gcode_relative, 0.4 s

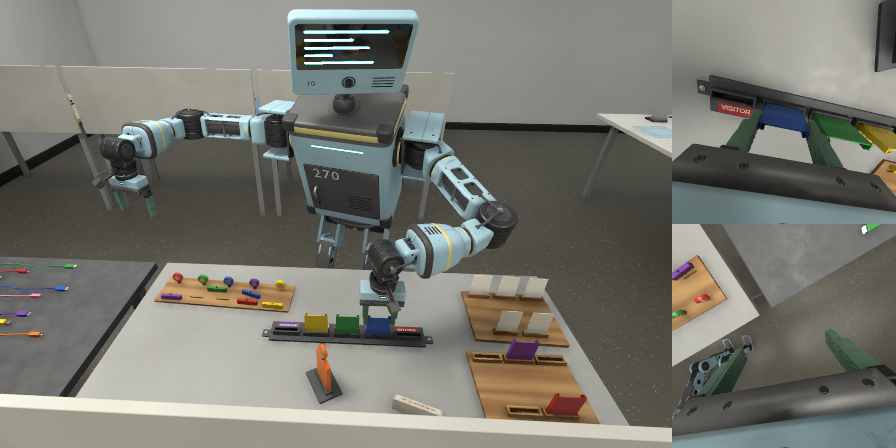R 407 -603 197, 0 0 -100, 1 -100 0, 110. L 485 243 76, 0 0 -100, 29 -96 0, 61. Base. Camera 1147 351 816, -79 -28 -55, -34 94 1

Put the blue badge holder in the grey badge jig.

T2 G91 G1 X0.2 Y0.0 Z-0.8 A-0.3 B0.3 C0.0 S71.2
